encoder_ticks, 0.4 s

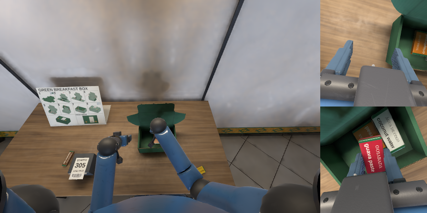R joints -34 8 103 -11 -98 50, 469 -1 136, 28 -4 -96, -31 -95 -5, 39. L joints -2 -19 134 -2 -82 5, 422 215 181, 54 3 -84, 7 -100 1, 78. Torso joints 761. Base. Camera 106 -1 880, 62 0 -79, 0 -100 0
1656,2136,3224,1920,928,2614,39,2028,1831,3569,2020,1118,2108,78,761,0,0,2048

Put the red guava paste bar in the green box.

1584,2218,3106,1938,964,2466,0,2026,1830,3570,2019,1118,2110,78,761,0,0,2048
